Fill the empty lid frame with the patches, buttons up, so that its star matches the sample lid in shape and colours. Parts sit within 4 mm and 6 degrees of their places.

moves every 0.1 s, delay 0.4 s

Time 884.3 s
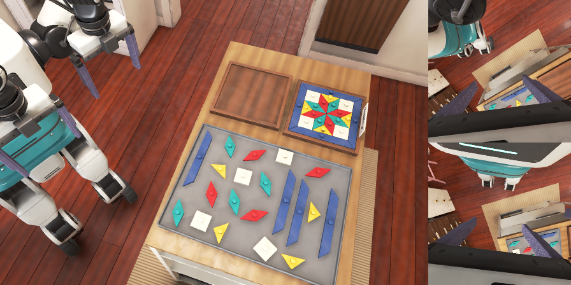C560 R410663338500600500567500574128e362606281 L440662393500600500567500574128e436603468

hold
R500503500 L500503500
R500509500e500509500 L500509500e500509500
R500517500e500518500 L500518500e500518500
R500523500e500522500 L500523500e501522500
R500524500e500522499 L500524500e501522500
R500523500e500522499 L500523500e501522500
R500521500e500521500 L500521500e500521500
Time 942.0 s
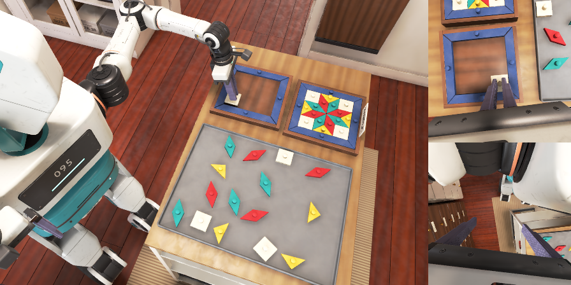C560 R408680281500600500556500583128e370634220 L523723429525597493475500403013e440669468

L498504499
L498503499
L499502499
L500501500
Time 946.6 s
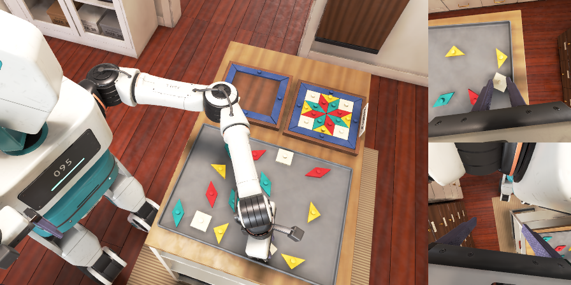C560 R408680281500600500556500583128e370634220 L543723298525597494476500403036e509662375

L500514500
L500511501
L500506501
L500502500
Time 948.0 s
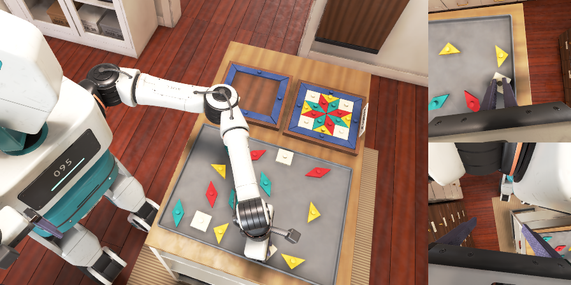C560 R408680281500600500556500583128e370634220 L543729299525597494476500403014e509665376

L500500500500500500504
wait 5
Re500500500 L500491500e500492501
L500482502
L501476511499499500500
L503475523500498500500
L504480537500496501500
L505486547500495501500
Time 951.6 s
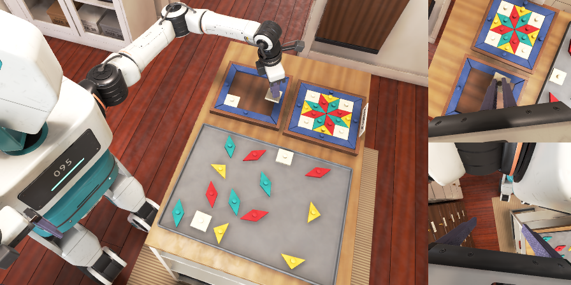C560 R408680281500600500556500583128e370634220 L558713428525597505521500402013e475663456

L501516512
L500513504
L500507500
hold
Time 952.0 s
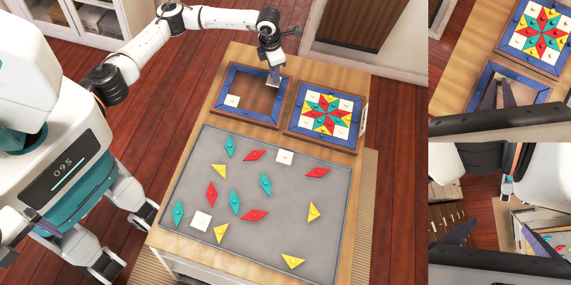C560 R408680281500600500556500583128e370634220 L560718447525597506526499403013e471665459

hold
L500500500
hold
L500502500500499500500
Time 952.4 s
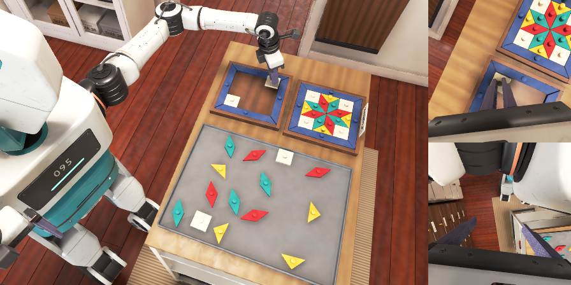C560 R408680281500600500556500583128e370634220 L560723449525597506526500403013e470665460

L500503499
L500504499
L500505500
L501505501
L503505502
L503504501
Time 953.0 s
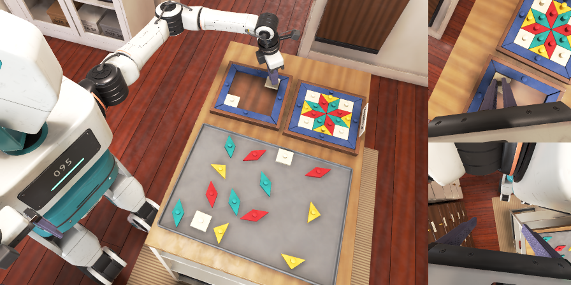C560 R408680281500600500556500583128e370634220 L560724449525597507527500404013e470665460

L501502500
L500501500
hold
hold
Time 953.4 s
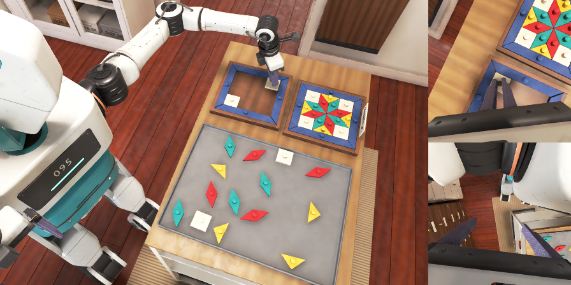C560 R408680281500600500556500583128e370634220 L561726449525597507527500404013e470665459

L500501500500500500510
L500501500500500500509
hold
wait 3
L500496500
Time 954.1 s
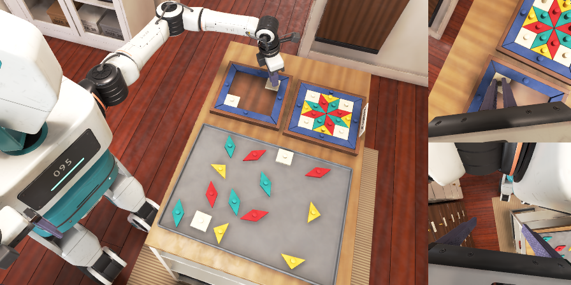C560 R408680281500600500556500583128e370634220 L561726449525597507526500404013e470665459

L500488500
L498481495500501500514
L492480483
L485482470500502500500
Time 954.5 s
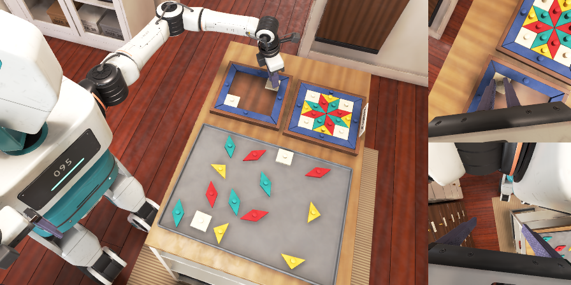C560 R408680281500600500556500583128e370634220 L561727449525597507526500404022e470665459

L480487460500503500500
L477492455500504501500
L477496453500504501500
L477497452500504500500
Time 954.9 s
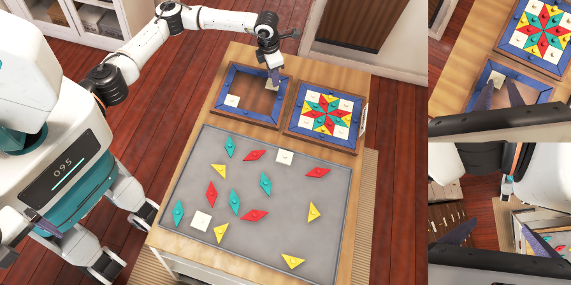C560 R408680281500600500556500583128e370634220 L558719444525597506525500403036e470665460

L476497452499504501500
L476498452499504501500
L476499452500504501500
L477499452500503501500
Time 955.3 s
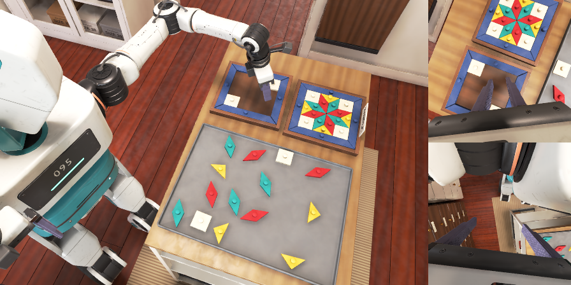C560 R408680281500600500556500583128e370634220 L549715424526596506519500402036e469664460

L477499452499503501500
L476500452499504501500
L476500453500504500500
Re499500500 L477500453500504500500e527495476
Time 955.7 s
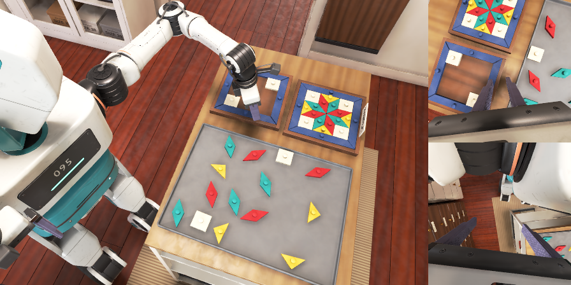C560 R408680281500600500556500583128e370634220 L538714402526596504514501401036e473663458

L477500452499504501500e528494473
L477500452499504501500e528493469
L476503453500504501500e528492465
L477502453500504500500e527492461
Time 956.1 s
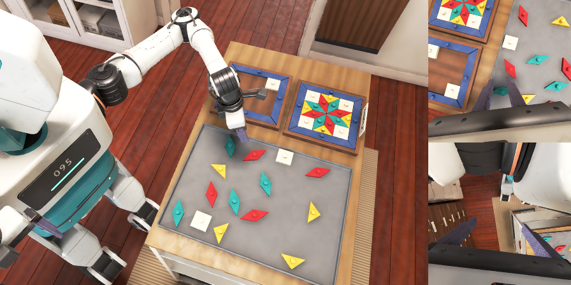C560 R408680281500600500556500583128e370634220 L528714381527596503508501400036e484663450

L477502452499504500500e525495456
L477503452499503500500
L477504452499503500500
L477505453499504501500
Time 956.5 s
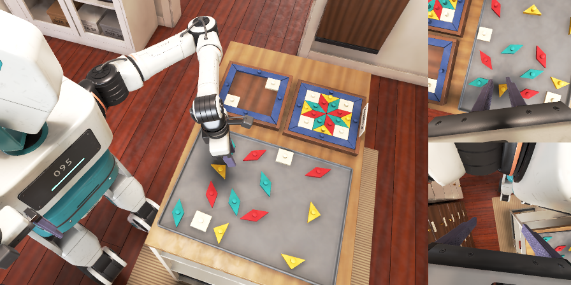C560 R408680281500600500556500583128e370634220 L517714360526597501503501400036e497659436

L477506454500504501500
L479507457500503500500
L483509464499502500500e503500461
L487510474e500499472
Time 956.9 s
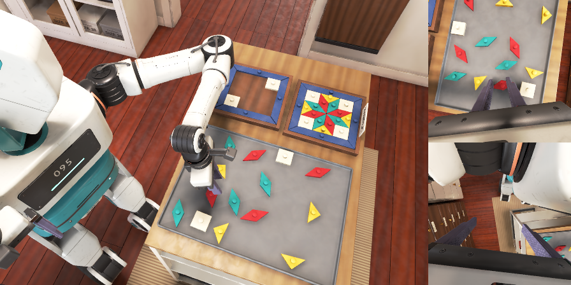C560 R408680281500600500556500583128e370634220 L507716338526596500497500400036e507658414

L493511486e500502486
L498510495e500507495
L500505499e500505499
Le500500501
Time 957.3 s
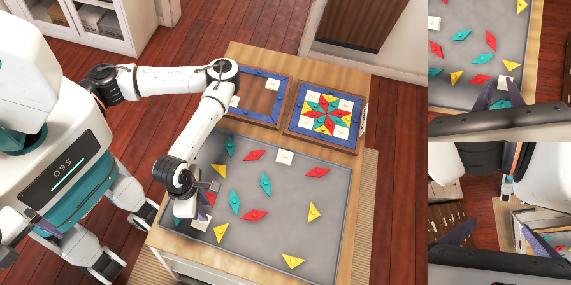C560 R408680281500600500556500583128e370634220 L498719321526597499494501400036e510657392

hold
hold
L500507500
L499513500
